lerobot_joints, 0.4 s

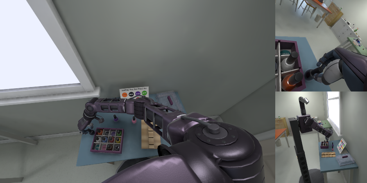R joints 46 5 -73 65 76 -57 -55, 427 135 72, -1 0 -100, -18 98 0, 18, tips 13 25 104, 20 56 106, 5 55 105, -8 34 55, -18 33 50. Torso joints 805. Base. Camera 117 -35 718, 54 -27 -80, -46 -89 0
{"j1.pos": 46.3, "j2.pos": 4.7, "j3.pos": -72.7, "j4.pos": 64.9, "j5.pos": 75.6, "j6.pos": -56.8, "j7.pos": -54.5, "grip.pos": 22, "thumb_x.pos": 12.6, "thumb_y.pos": 25.0, "thumb_z.pos": 104.4, "index_x.pos": 19.9, "index_y.pos": 55.8, "index_z.pos": 105.6, "middle_x.pos": 5.1, "middle_y.pos": 55.0, "middle_z.pos": 105.1, "ring_x.pos": -8.4, "ring_y.pos": 33.7, "ring_z.pos": 55.0, "little_x.pos": -17.5, "little_y.pos": 33.0, "little_z.pos": 49.9, "t1.pos": 805.2, "forward.pos": 0.0, "left.pos": 0.0, "turn_left.pos": 0.0}

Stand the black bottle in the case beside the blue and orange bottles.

{"j1.pos": 46.2, "j2.pos": 4.7, "j3.pos": -72.7, "j4.pos": 64.8, "j5.pos": 75.6, "j6.pos": -56.8, "j7.pos": -54.6, "grip.pos": 15, "thumb_x.pos": 12.6, "thumb_y.pos": 28.5, "thumb_z.pos": 103.8, "index_x.pos": 19.9, "index_y.pos": 51.1, "index_z.pos": 105.2, "middle_x.pos": 5.1, "middle_y.pos": 52.4, "middle_z.pos": 104.9, "ring_x.pos": -8.4, "ring_y.pos": 33.8, "ring_z.pos": 56.1, "little_x.pos": -17.1, "little_y.pos": 33.0, "little_z.pos": 50.1, "t1.pos": 805.2, "forward.pos": 0.1, "left.pos": 0.1, "turn_left.pos": 0.0}
